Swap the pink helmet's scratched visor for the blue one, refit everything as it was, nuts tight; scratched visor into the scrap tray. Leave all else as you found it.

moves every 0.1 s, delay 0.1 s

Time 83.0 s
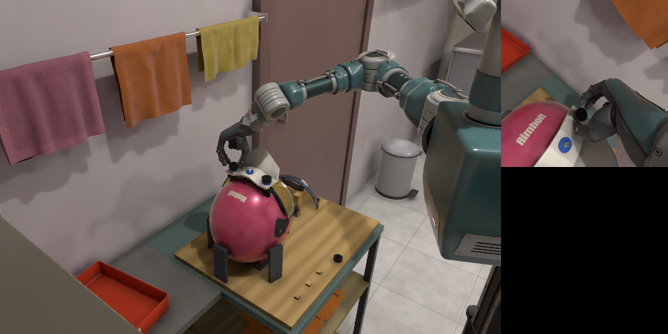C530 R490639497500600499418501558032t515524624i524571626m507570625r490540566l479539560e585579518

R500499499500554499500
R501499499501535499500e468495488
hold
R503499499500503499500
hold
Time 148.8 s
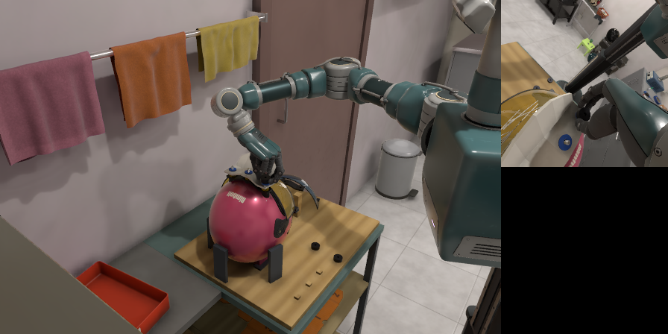C530 R512640480500600500591500459020t514531624i524564625m506567626r490543556l478542551e562582511

hold
Rt500506498i500499500m500493498
R500499498t500504499m500496499
R501497499500501500500t500501500i499500500m500499500
R501496499500502500500t500499500i500501500m500501500
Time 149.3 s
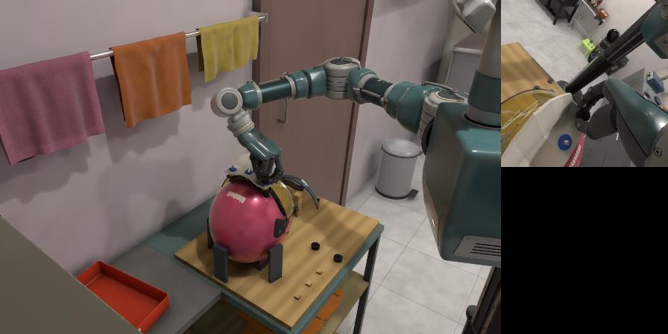C530 R512640480500600500591500459020t515531624i524564625m506567626r490543556l478542551e562582511

R501496499500503500500t500499500i500502500m500501500
R501498498500511500500t500498500i500502500m500502499
R502499498500530500500t500497500i500503500m500502499
R502500498500547500500t500496500i500504500m500504500
R502499499500555501500m500502500e539500515
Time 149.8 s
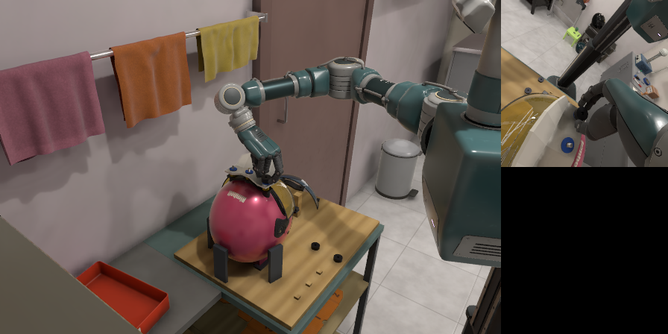C530 R512639479501600500576500435027t514528624i524568625m506570626r490543556l478542551e565583512

R502499499500557501500t500498500
R502499498499557500500t500498500m500499500r500500503l500499501
R502500497499557500500r500498506l501497503
R502499498499557501500m500499500r500497507l501498506
R502499498500555501500t501499500r500499504
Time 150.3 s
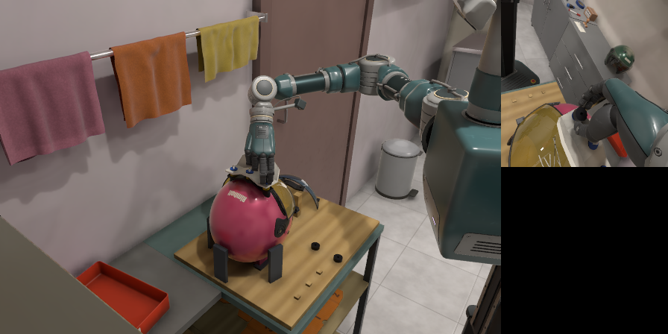C530 R512639479501600500486501401032t514524624i524570625m506571626r490542560l478540554e587583519

R502499498500552501500r500500502
R501500497500548501500r500500502l500500502
R501499497499545501500r500499503
R501500497499542500500r500500502
R501500497499541500500r500499501l501500501
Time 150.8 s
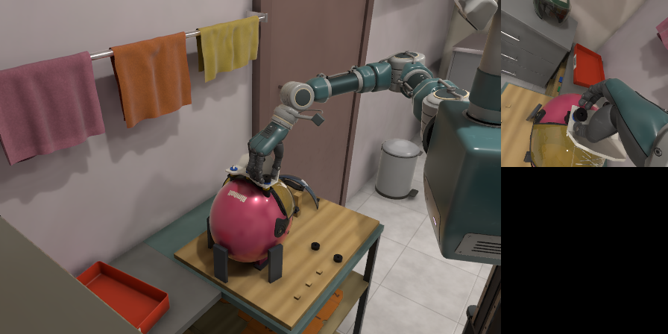C530 R513639479500600500415500447032t515524624i524570625m506571626r490541565l478539559e607581520

R500500497500541500500
R500499498500541500500
R500499498500542500500
R500499499500545500500e476502502
R499499499500549500500
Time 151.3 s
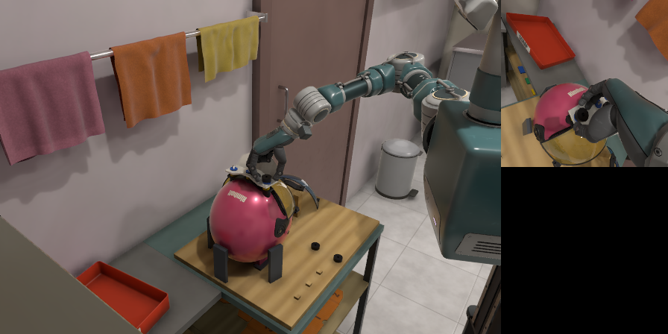C530 R513639479501600500401501517032t515524624i524570625m506571626r490540566l479539559e607581520

R499499499500553500500e451503499
R499500498500555500500
R499499499501557500500
R500499498501554499500e442505486
R501500498501535499500
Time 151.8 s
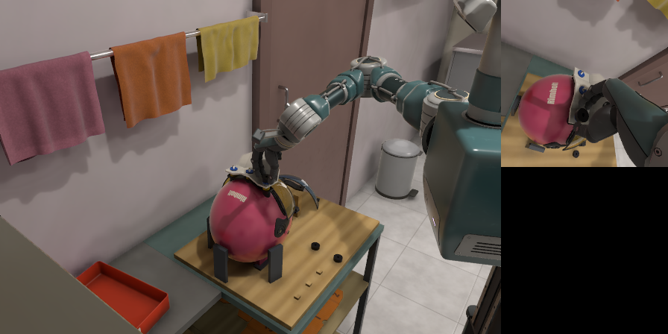C530 R512639479499600499456500590032t515524624i524570625m506571626r490540566l479539559e582584518

hold
R503499500500503499500
hold
hold
R499502498500499499500t500502500i500497500m500496499
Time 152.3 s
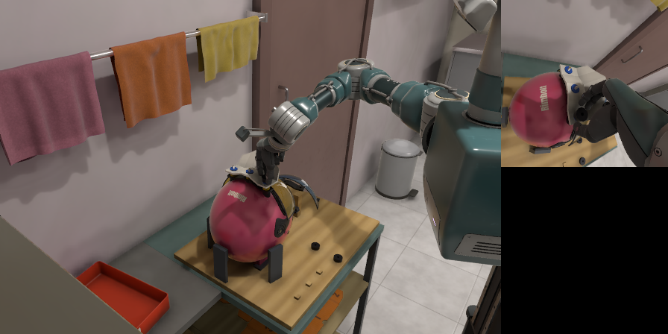C530 R512639479500600500476500597032t515524624i524570625m506571626r490540566l479539559e573584515

R500504498t500504500i500495500m500494499
R501503499500498500500t500504500i500495500
Rt500504500m500501500
R502499498500498500500t500507498i499497499m500496499r500500499
R501499498500495500500t501517495i499492498m500491497r500500497l500500498
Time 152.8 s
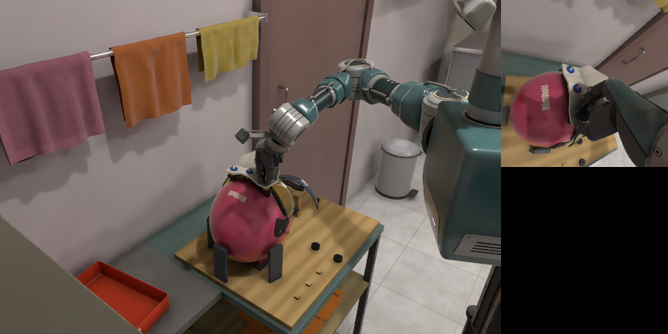C530 R512640479500600500474500596023t515528624i524565625m506567625r490540566l479539559e573584515

R501500498500477500500t502522492i498488496m500487495
R502499499500457500500t502520493r500500497l501500497
R503499500500445501500t502521493m499488496r500500497
R503499500500443501500t501520493i499491497r500500497l501501498
R502499499501446501500t500518494i499492498m500490497r500500497l500500498
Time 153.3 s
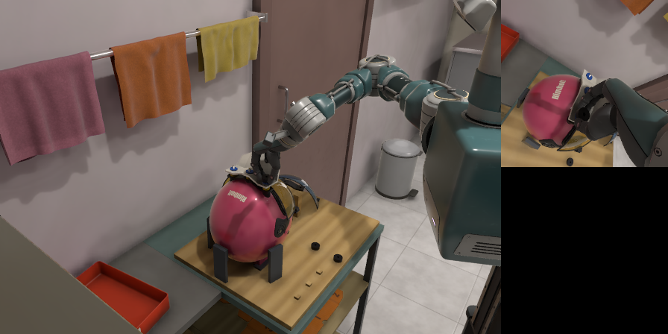C530 R512640479501600499423501564018t517531624i523562625m506565625r490540562l479539556e588583519

R502499499501449501500t499514496i500494498m500492497r500500497l500500498
R502500500500453501500t498511497i500495499m500493498l500500498
R501500500499456500500t498508498i500497499m500495498r500501498l500501498
R501500500500459500500t498506499i499498500m500496499l500501498
R501500500500460501500t498504499
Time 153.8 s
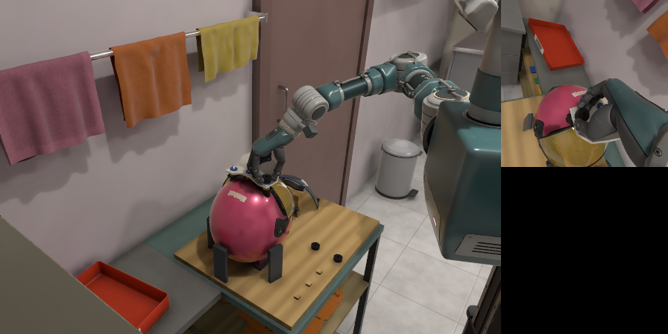C530 R513640479501600500401501484019t516530624i524563625m506565625r490540558l479540553e608581519

R500499501499460501500i500499500m500497499r499502499l500501499
R500500501499458500500t498503499r499502500l500501500
R500500500500455500500t498502499i500500499m500498499r500501501l500500501
R499500500500452500500r500500502l501499502
R499499500500449500500t498504499i499498500m500496499e461500500
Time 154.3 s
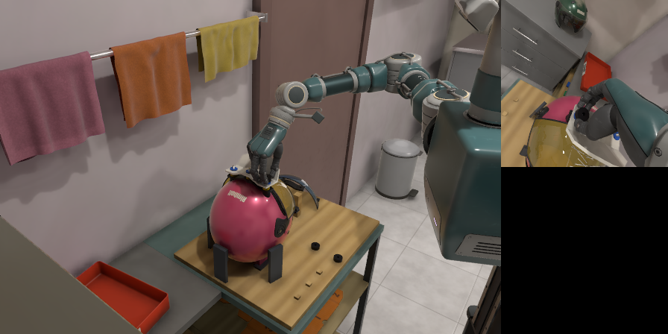C530 R513640479500600501438501422021t516529624i524564625m506566625r490542558l478541552e605582520

R499499500500445500500t498509498i499495499m500494498
R499499499500443500500t499515496i499492498m500491497r500500499e449499495
R499500499500443499500r500501498l500501499
R498499499501443499500t499513496m499492497l500501498
R498499499501442499500t499510497i499494498m499493497r500501498
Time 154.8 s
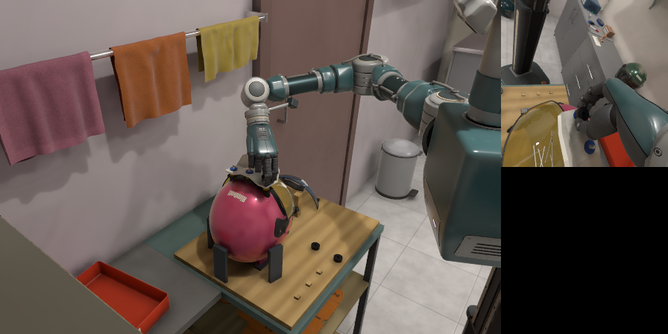C530 R513640480500600500529500404019t516531624i524563625m507565625r490542558l479541553e582582518

R499499499501442500500t498508498i499495499e456499484
R499499499501444500500t498507498m500494498
R500499499501461499500i499495499
R500499499501482499500t499506498i499496499
hold
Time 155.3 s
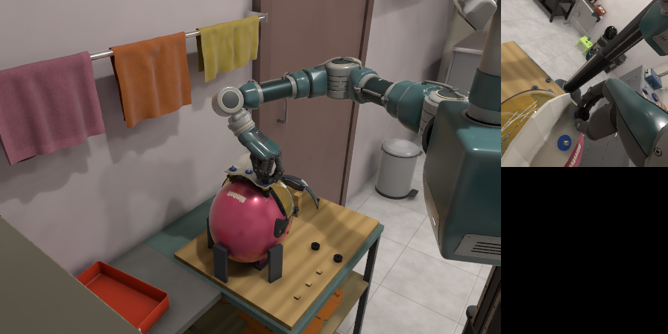C530 R512640479500600500591500459020t515530624i524563625m506566625r490543557l478541551e563582511

Rt500505499m500494498
Rt500506499
hold
hold
R500498498500501500500t500502499i500499499m500498499
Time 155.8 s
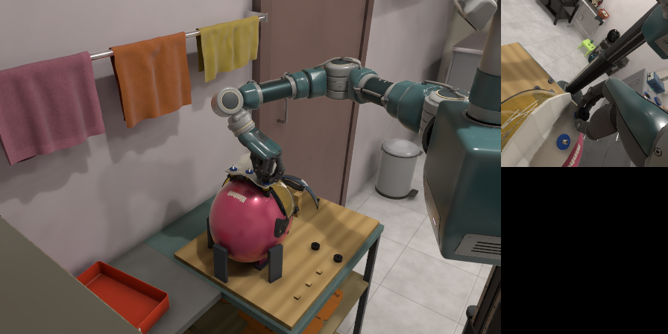C530 R512640480500600500592500460020t515530624i524564625m506566625r490543556l478541551e562582511

R500497499500502500500t500499500i500501500m500501500
R500497499500503500500t500499500i500501500m500501500
R501497498500504500500t500498500i500501500m500501500
R501498498500520500500t500497500i500502500m500501500
R502499498500540500500t500496500i500503500m500503500e524499511
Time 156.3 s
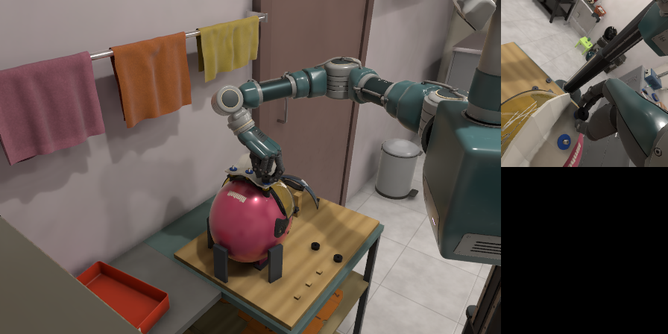C530 R512639480500600500589500455024t514528624i524566625m506569626r490543556l478541551e563582511

R502500499500553500500i499503500m500503499
R503499499500557500500i500502500
R502498498499557500500t500499500i500502500m500499500r500499502l500499502
R502499498499557500500t500499500i500501500e550497512
R502499497499557501500t501498500r500498506l500498505
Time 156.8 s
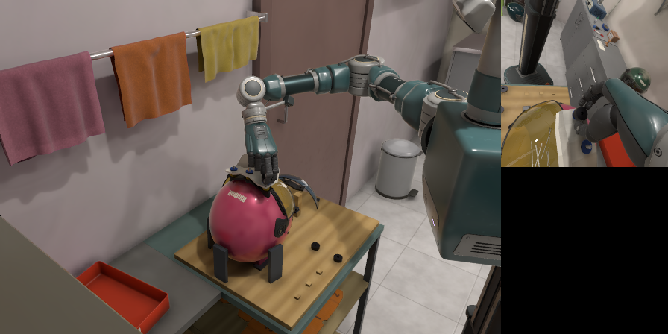C530 R512639480501600500517500401031t514525624i524570625m506571625r490542558l478541552e580583517

R502499497500557501500r500500504l500499503
R502500497499554500500r500499503
R501500498499550501500r500500502l501500502
R501500498500546501500
R501499497500543500500r500500502
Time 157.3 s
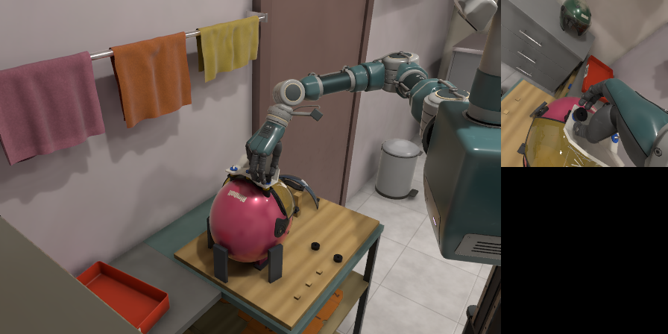C530 R512639479500600500430500429032t515523624i524570625m506570626r490541563l479539557e603581520

R501499497499542500500r500500502l500500502
R501500497499541500500
R501500498500541500500
R500499498500541500500r500499501
R499499498500544500500
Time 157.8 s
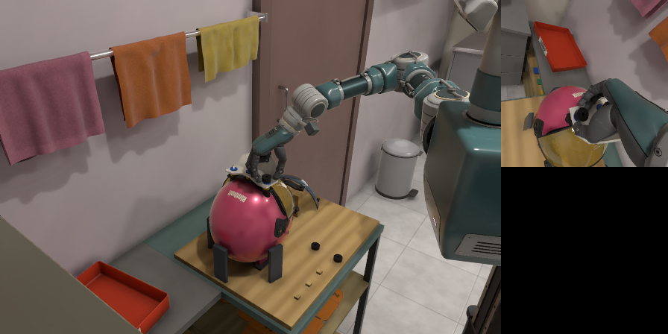C530 R513639479501600500400501494032t515523624i524570625m506570626r490541565l479539559e609581519

R499499498500547500500e469502502
R499499498500551500500
R499499499500554500500e445501496
R500500499500556500500
R500499499501557499500
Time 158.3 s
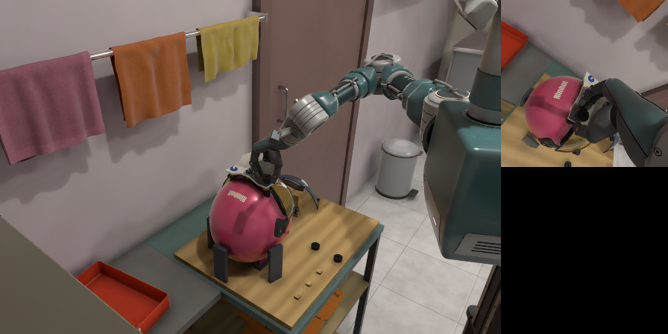C530 R512639479500600499431501573032t515523624i524570625m506570626r490540566l479539559e591582519

R501500498501545499500
R500499498501524499500
R502500499
hold
hold
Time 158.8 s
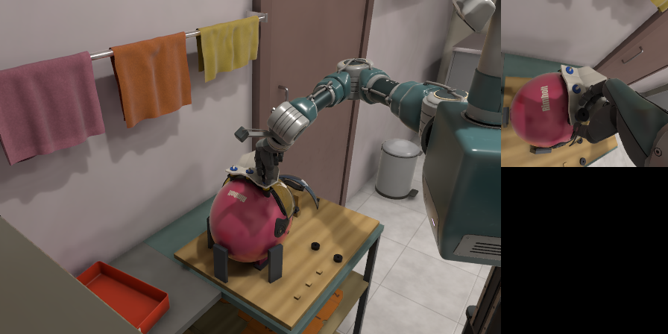C530 R512639479500600500476500597032t515523624i524570625m506570626r490540566l479539559e573584515

hold
R500501498t500501501i500497500m500497500
R500502498500499500500t500503501i500495500m500494500
R501502499t500504500i500495500
R501501499500498500500t500501500i500499500m500499500
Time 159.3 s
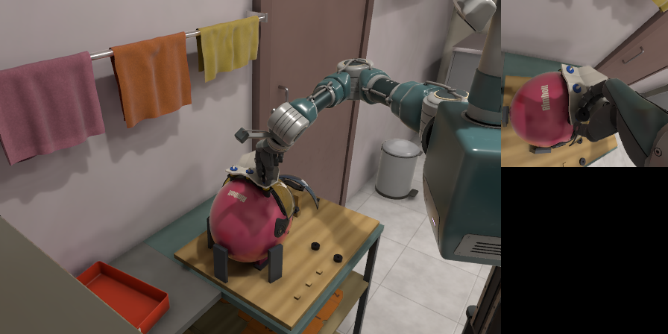C530 R512640479500600500475500597027t515525625i524567626m506567626r490540566l479539559e572584515

Rt500508498i500497499m500496498r500500499l500500499
R501500498500494500500t501516495i499493497m499492496r500500497l500500497
R501499498500476500500t502524492i499489497m499488495l501500497
R502499499500457500500r500500497e548493513
R503499500500446501500t502522492i499492497m500488495r500500497l501501498
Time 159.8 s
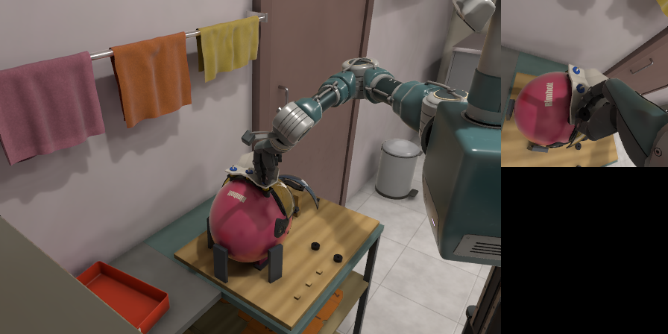C530 R511640478501600500453501588018t516531623i524562624m506565625r490540563l479539557e576584516

R503499500500444501500t501521492r500500497l501501498
R502499499501446501500t500520493i498492497m500488496r500500497l500500498
R501499499501449501500t499516495i498492498m500489497r500500497l500500498
R501499500500452501500t499515496i499493499m500490497l500500498
R501499500499456500500t498513496i499494499m500491497r500501498l500501498
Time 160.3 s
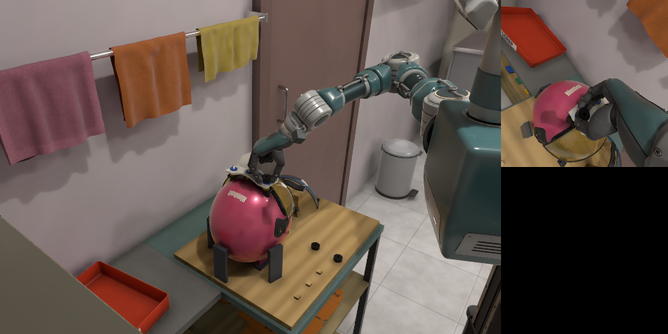C530 R513640479501600501401501515018t517531624i523563624m506565625r491540559l479540553e604581520

R501499500500459500500t498510497i500496499m500493498
R501499501500460501500t497507498i500497499m500495498r499501499l500501499
R500499501499460501500t497505499i500499500m500496499r499501499l500501499
R500499501499459501500t497504499r499502499
R500499500500455500500t497503499i499499500m500497499r500502500l500500501
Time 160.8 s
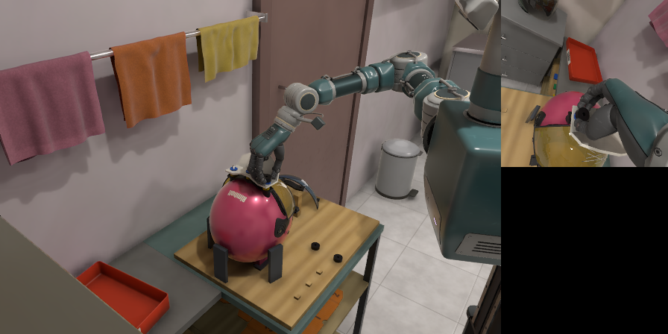C530 R513640479501600500416501445020t516530624i524563625m506565626r490541557l478542551e608580519

R499500500500452500500t497502499i499500500r500501501
R498500500500448500500r500500502l501499502
R498499500500445500500t497503499r500499502l501499502e453500498
R499499499500443500500t498507498i500496499m500496498
R498498499501443500500t498511497i500495498m500494498r500500499l500500499
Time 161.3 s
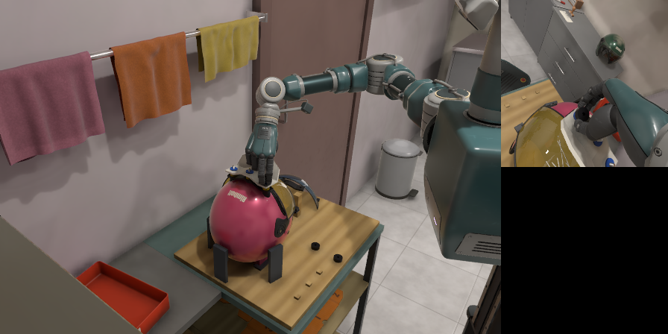C530 R513640479500600500490500401021t516529624i523564625m506565625r490542559l479541554e592582519

R499499499501443499500t498511497i499494498m500493498r500501498e450502488
R499499499501443499500t498511497i499494498r500501498l500501498
R499499499501442499500t499512497i499493498m500492497r500501498e456497484
R499499499501444499500t499511497l500501499
R499498499501461499500i499494498
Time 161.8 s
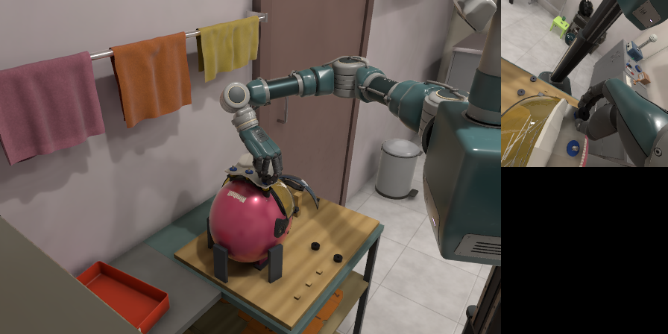C530 R512640480500600500579500438019t515531624i524564625m507566625r490543557l478541552e568582513

R500499499501482499500t500509498m499493498
R501499500i499495499
Rt500508498
R500499499500500500500i499496499
Rt500507498m500494498
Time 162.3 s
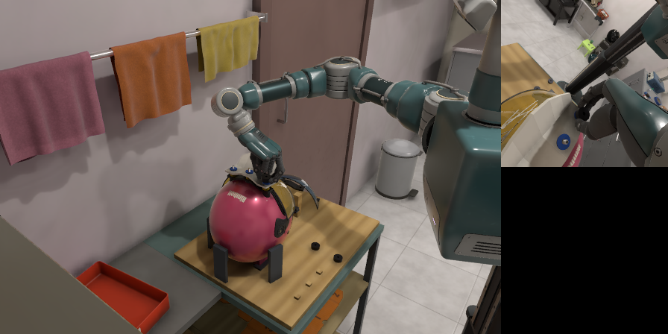C530 R512640480501600500592500460020t514530624i524564625m506566626r490543556l478542551e562582511

Rt500505499i500497499m500495498
R500498499501501500500t500502500i500499500m500498500
R500497499501502500500t500499500i500501500m500501500
R501497499500503500500t500499500m500501500
R501497499500505500500t500498500i500501500m500501500
R501498498500522500500t500497500i500502500m500501500
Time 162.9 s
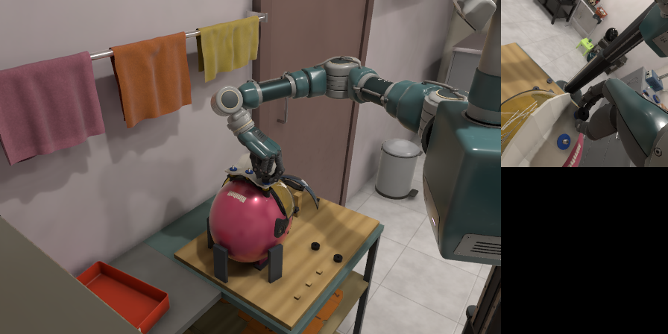C530 R512639480500600500590499457023t514529624i524566625m506569626r490543556l478542551e562582511

R501499498500542501500t500496500i500504500m500503499e524501511
R502500499500554501500m500503499
R503499499499556500500m500502499
R503499498499557500500t500499500m499500500r500499502l500499501e547498514
R502499497499557500500t501498500m500499500l501498503
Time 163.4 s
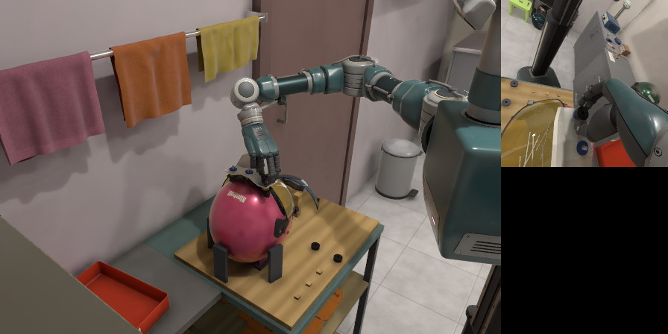C530 R512639480500600500534500406031t514525624i524570625m506572625r490543556l478542551e576582516

R502499497499557500500r500498506l501498506
R502500498500557500500r500500504
R502500498500554501500r500499503
R501499497500550501500r500500502l500500502
R501499497499546501500r500500502
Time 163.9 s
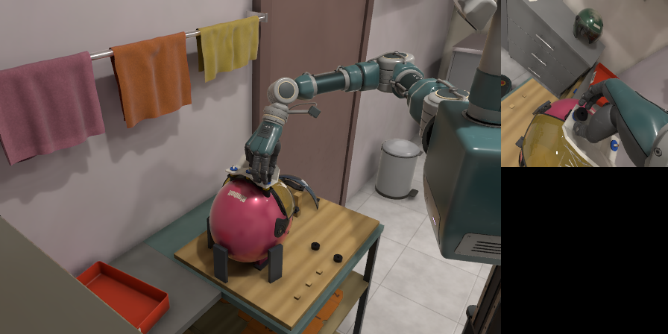C530 R513639479501600501441501419032t515523624i524570625m506571625r490541562l479540557e600581520

R501500497499543501500r500500502l500500502
R501500498500541500500r500500502
R501500497500541500500
R500499497500541500500r500499501
R500499498500541500500
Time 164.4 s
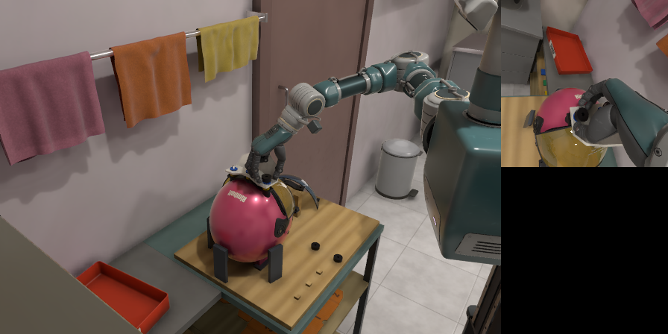C530 R513639479501600500402501481032t515523624i524570625m506571625r490541565l478540559e609580519

R500499499500544500500
R499500499500547501500e469501502
R499499498500551501500
R499499498500554500500
R499500498500557499500e438504492
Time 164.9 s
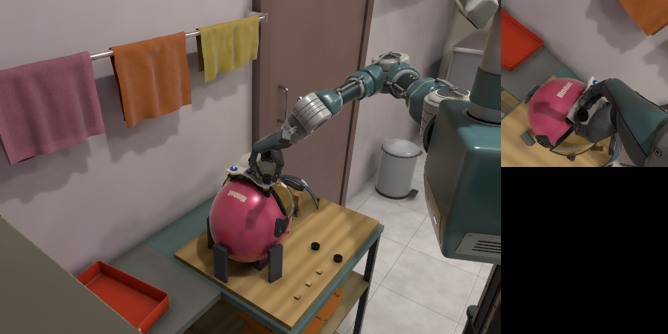C530 R512639479500600500419500559032t515523624i524570625m506571625r490540566l478540559e597581520

R500500499500557499500
R500499499501543499500
R502499498501522499500
hold
hold
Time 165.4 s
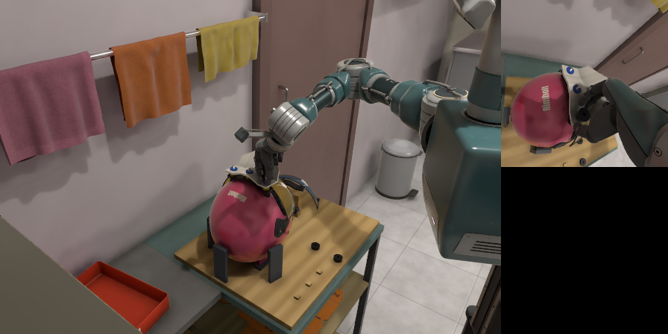C530 R511639478500600500476500597032t515523624i524570625m506571625r490540566l478540559e573584515

R501500499
hold
Rt500503500i500496500m500497500
R500501498t500504500i500495500m500495500
R501502498500499500500t500504500i500495500m500495500
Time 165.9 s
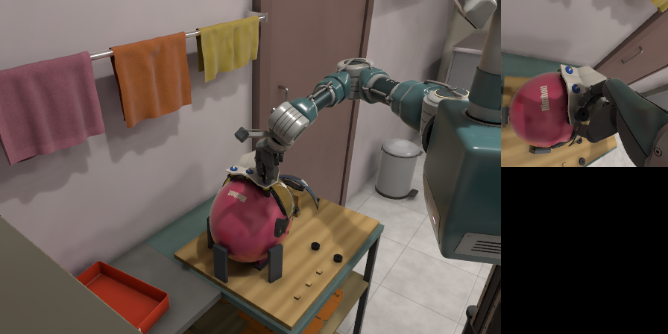C530 R512639479500600500476500597029t515525624i524568625m506569625r490540566l478540559e572584515

R501502499500498500500t500504500i500496500m500495500
Rt500503500i500498500m501500500
R501500498500498500500t500501499m500498499
R501500498500493500500t501508498i499496499m500495498r500501498l501500498
R501500498500475500500t501513496i499493498m499492497r500500497e527493509
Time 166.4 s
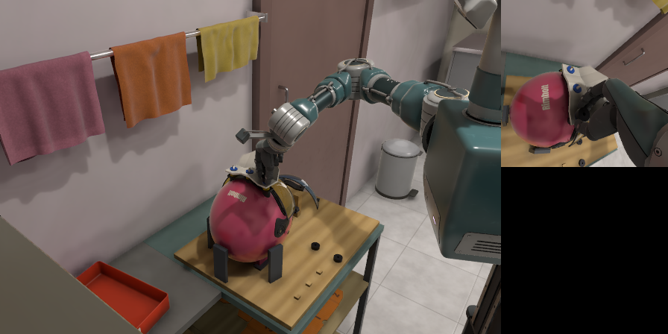C530 R512640479500600500472500596022t515529624i524564626m506567625r490540566l478540559e573584515

R502499499500456500500t501510498i499495498m500494498r500500497l501500497
R503499499500445500500t500511497i499494498m500493498r500500497
R503499500500443501500t500513497r500500497l500500498
R502499499500446501500t500515496i499493498m500492497r500500497l500500498
R502499499500449501500t500516495i499492498m500491497r500500497l500500498
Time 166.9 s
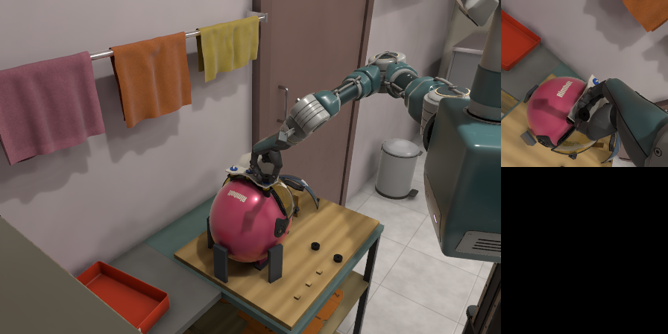C530 R512640479501600500411501546019t516530624i523562625m506565625r490540561l479540555e595581520

R501499500500453501500t500515495l500501498e535500499
R501499500500457501500r500501498l500501498
R501499500500459501500
R500499501500460501500t500513496i499493498m499492497r499501498l500501498
R500499501500460501500
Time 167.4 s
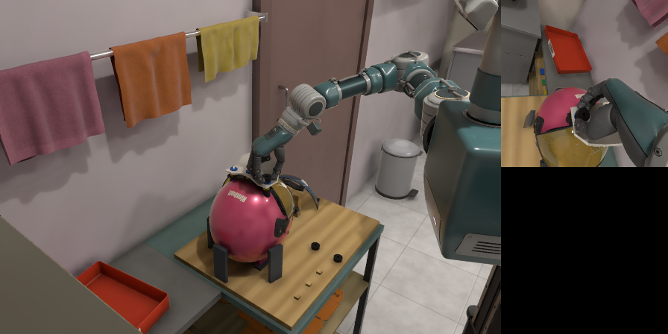C530 R513640479501600501405501469018t516530624i524562625m507565625r491541558l479541552e609581519

R500499500500459500500t499512497i499494498m499493498r499501499
R499499500500455500500r500502499
R499499501500451500500
R499499501500448500500t498511496i499495498
R498499500500445499500t497510497m500494498
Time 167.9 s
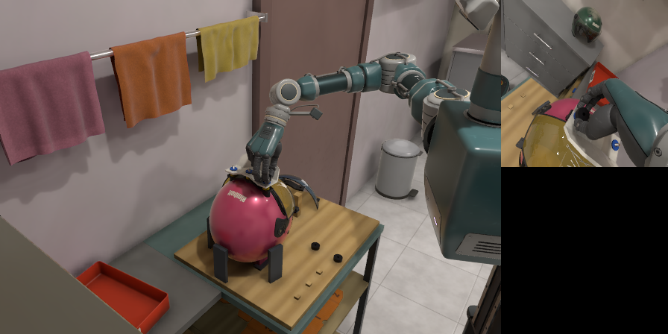C530 R513640479500600501454501411018t517530624i524562625m506565625r490543556l478542551e601582520

R498499499500443499500t497509497e447497494
R498499499500443499500t497512496i499493498m500493497
R498499500501443500500t498514496i499492498m500492497e449495488
R499500499501443500500t499515496m500491497
R499498500501443500500
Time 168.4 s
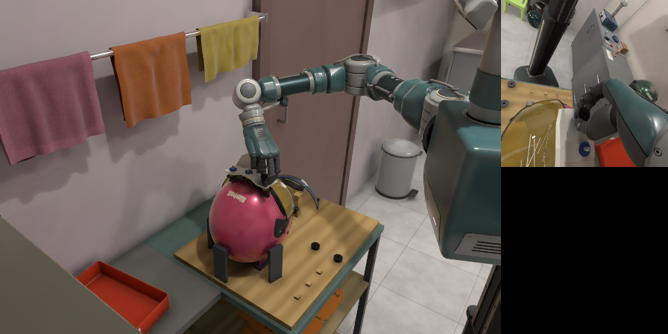C530 R512640479499600500550500413018t515531623i524562625m506566625r490543556l478541551e576582516

R499499499501445499500t499513496m500490496e462498484
R499498499501462499500t499512496i498493498m500491496
R500496499t500510497i498494498m500492497
R501495499t500509497i499495498
R501495499
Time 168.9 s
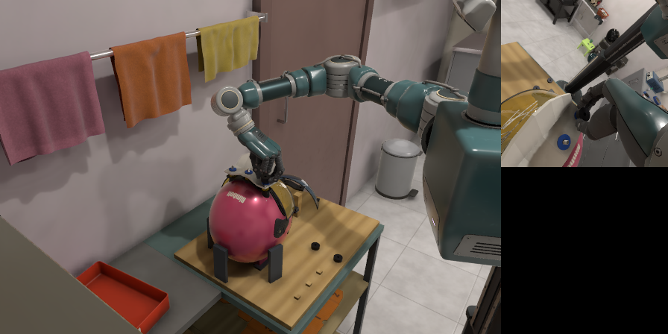C530 R512639480500600500591500459019t514531624i524562625m506566625r490543556l478541551e562581511

Rt501510497
R500497498t502514496i499494498m499490496
Ri498493498
Rt502515495
Rt501511497i499495499m500492498
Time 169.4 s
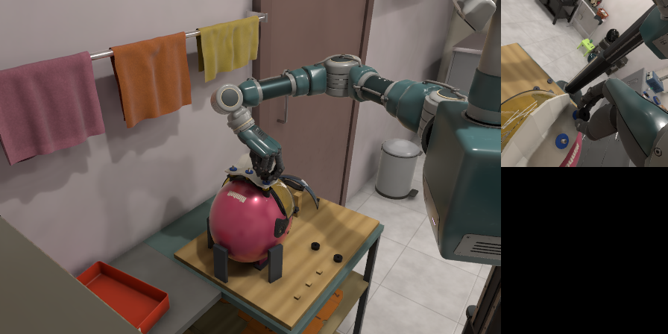C530 R512638480500600500591500459018t515530624i524561625m506565625r490543556l478541551e562581511

hold
hold
R503499499t500510497m500493497
hold
Rt500509498i499496499m500494498
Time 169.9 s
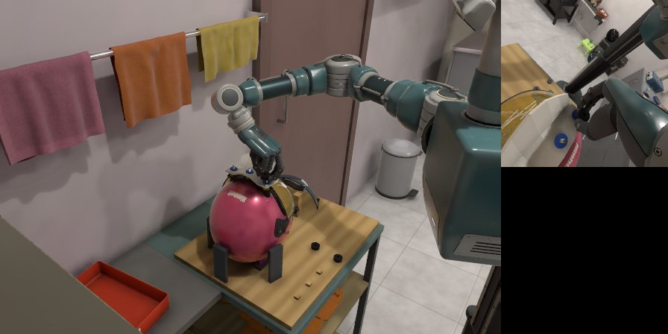C530 R512638480500600500591500459019t515530624i524561625m506565625r490543556l478541551e562581511

hold
hold
R501492499
R502485498t500509498i500497499
R504480497500505500500t500508498
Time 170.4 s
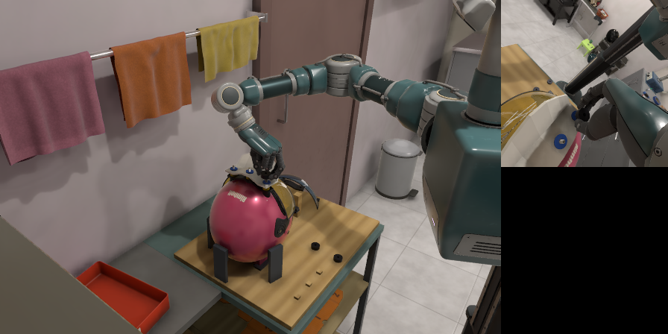C530 R512636480500600500591500459019t515529624i524562625m506565625r490543556l478541551e563580511

R508482495500511500500m500495498
R511487494500516500500
R513494493500518500500t500507498i499498499
R515498493500519500500
R516500493500520500500
